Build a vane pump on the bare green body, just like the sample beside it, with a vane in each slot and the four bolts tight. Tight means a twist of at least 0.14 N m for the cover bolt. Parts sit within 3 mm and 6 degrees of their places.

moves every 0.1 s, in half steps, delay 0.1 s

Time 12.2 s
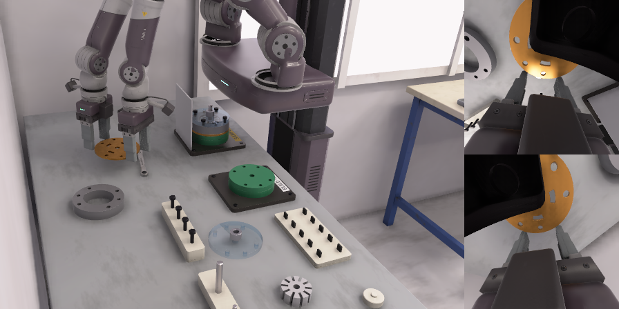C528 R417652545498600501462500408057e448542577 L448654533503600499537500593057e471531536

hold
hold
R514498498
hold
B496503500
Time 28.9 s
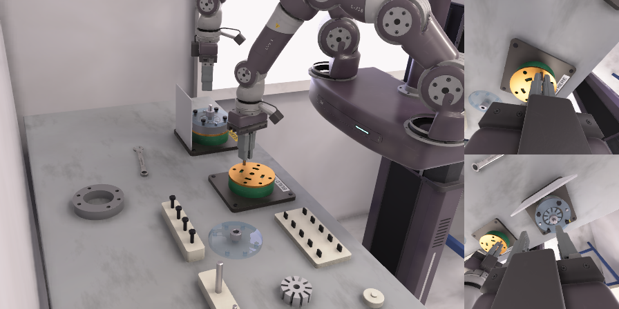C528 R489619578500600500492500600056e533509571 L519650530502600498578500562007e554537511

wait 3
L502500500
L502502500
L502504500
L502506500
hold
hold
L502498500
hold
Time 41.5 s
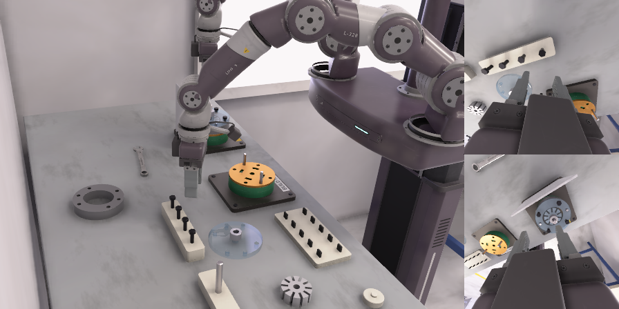C528 R489619578500600500492500600056e534509571 L487649485501600500507500600050e540546482

hold
hold
B502498500
B509491500
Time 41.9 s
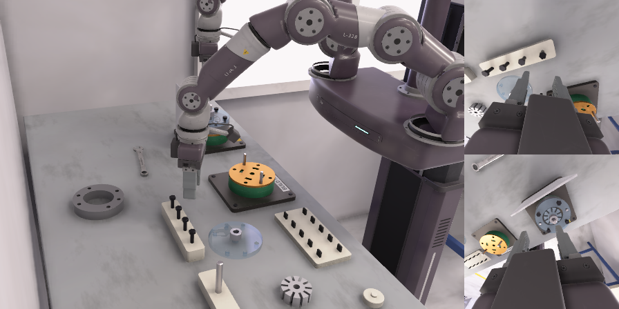C528 R489619578500600500492500600056e533509571 L487649485501600500507500600050e540547482

B519482500
B528473500
B535467500
B541461500
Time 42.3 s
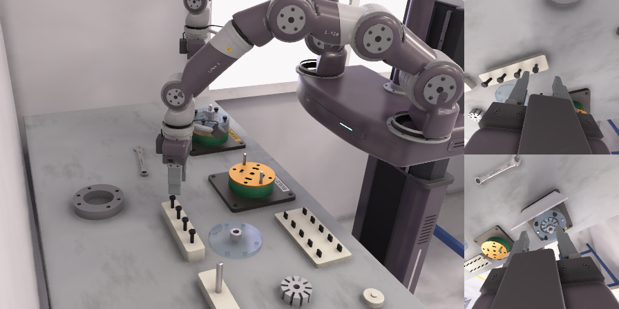C528 R478618582500600500492500600056e524509574 L476649489500600500507500600050e530547485

B543458500
B545457500
B543459500
B540462500
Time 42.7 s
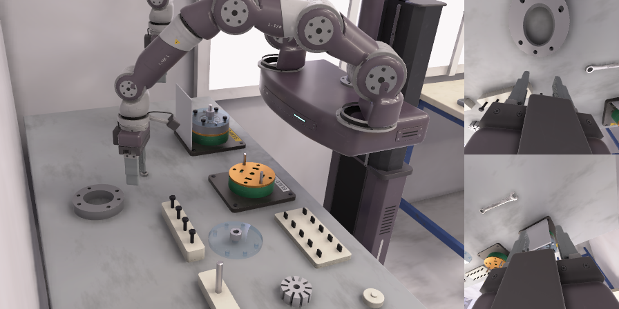C528 R452619591500600500492500600056e500509583 L450649498501600500507500600050e507547494

B533468501
L508496497500500502500 B526475500
B517484500
hold
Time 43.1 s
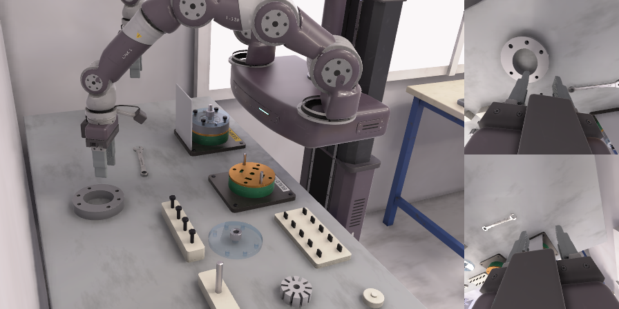C528 R434619597500600500492500600056e481508589 L432649504500600500507500600050e487546500

hold
hold
hold
hold
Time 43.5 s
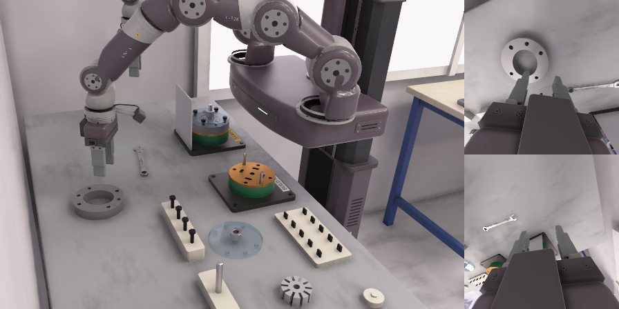C528 R435618597500600500492500600056e479508590 L433648504500600500507500600050e485546501

hold
L502498500
hold
hold
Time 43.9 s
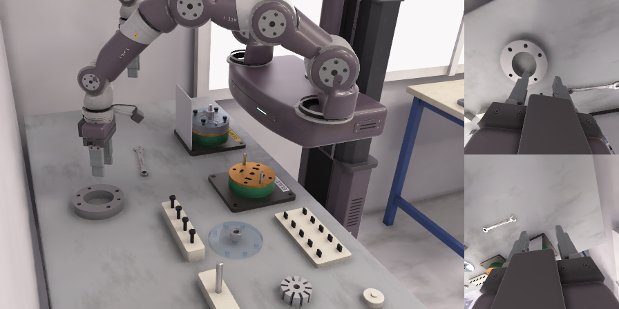C528 R434619597500600500492500600056e478509590 L432649504500600500507500600050e485547501

hold
L502516500
L502536500
L502548498
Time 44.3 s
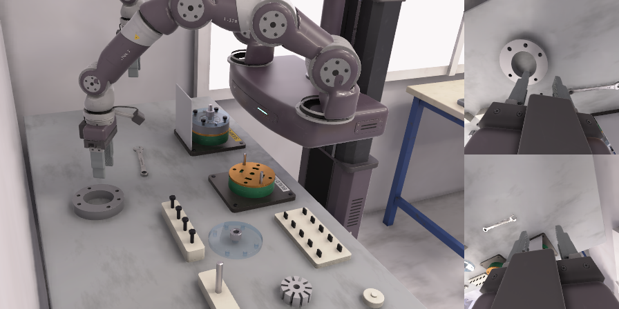C528 R434619597500600500492500600056e478509590 L432651504500600500507500600050e485547501

L502550498
L504546497
L502538500
L502532500
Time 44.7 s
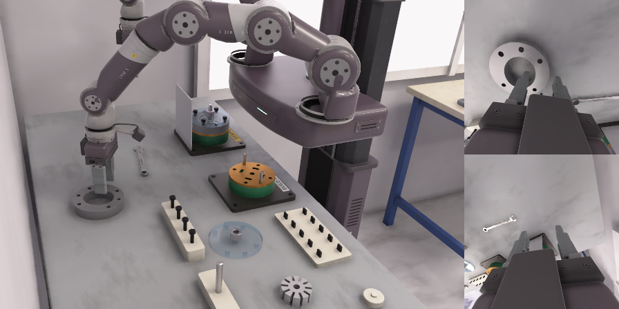C528 R434619597500600500492500600056e479509590 L432662504501600500507500600050e483556501

L502528500
L502514498
hold
hold
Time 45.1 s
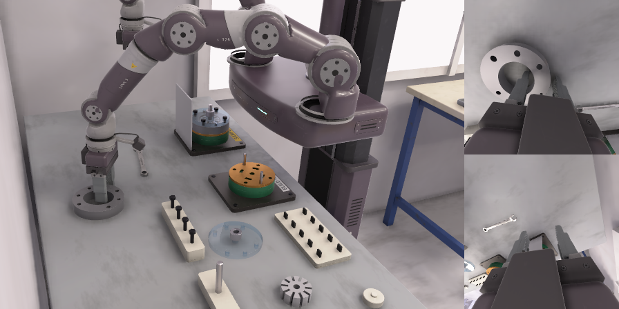C528 R434619597500600500492500600056e479509590 L432667504500600500507500600050e482561501

hold
L502498500500500500460
L502498500500500500460
L502498500500500500468
hold
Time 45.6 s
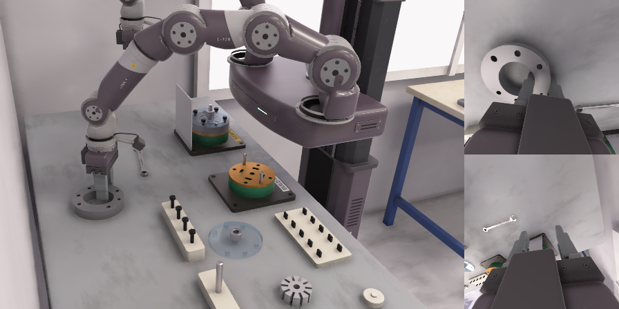C528 R434619597500600500492500600056e479509590 L432667504500600500507500600031e482561501

hold
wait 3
L504478499
L507456503
L514430512498496502500
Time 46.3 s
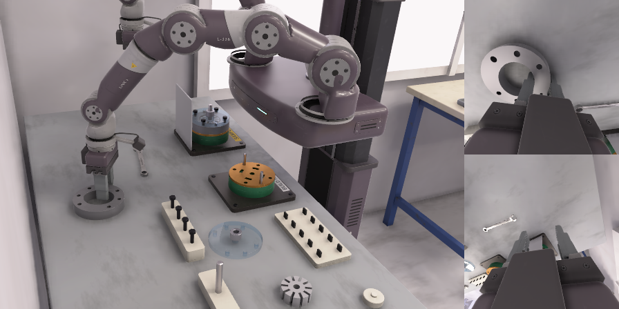C528 R434619597500600500492500600056e479509590 L433666504501600501508499600030e482560501

L528410522496486503500
L537422528496448501500
L537444528498412498500
L539460530498398500500
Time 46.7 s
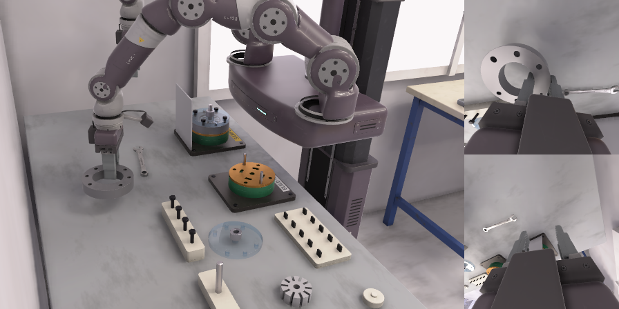C528 R434619597500600500492500600056e479509590 L437653508500600501488499599030e486545503

L540460532498394500500
L549462539498394498500
L554462542498392498500
L551466540498394498500
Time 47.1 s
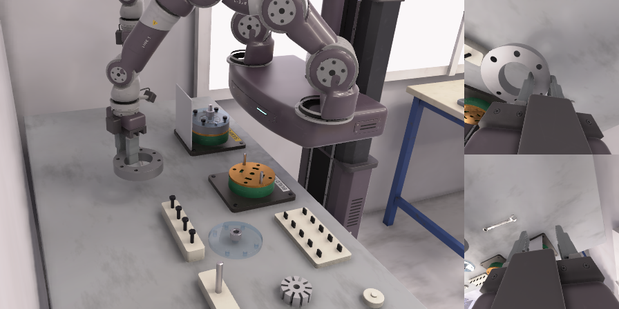C528 R434619597500600500492500600056e479509590 L446646515500600502420499559030e492536507

L546468535500396498500
L541472530499396496500
L537476526499408496500
L535484527499444496500
